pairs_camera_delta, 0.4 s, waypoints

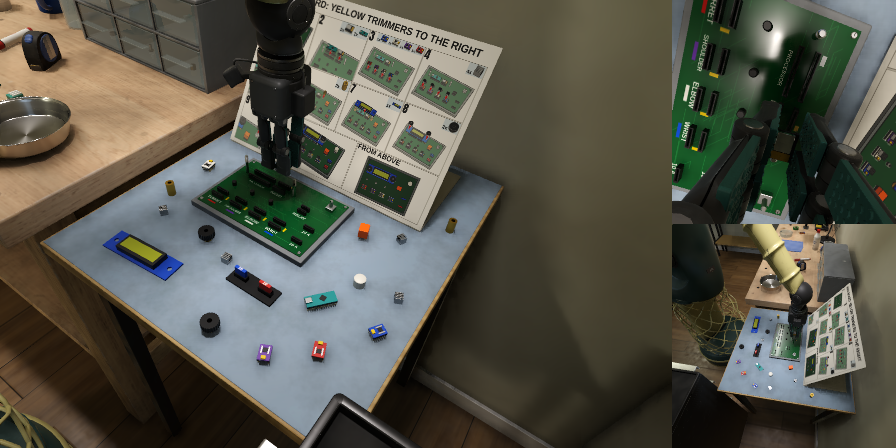R -88 -109 691, -8 72 69, 50 -57 65, 17. Base. Camera 494, 9 -71 -70

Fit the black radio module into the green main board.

position x=-5 y=+21 z=+24 rotation rx=+0.1 ry=+1.9 rz=+2.1 grip=-9 | base forward=+0 left=+0 turn_left=+0.0
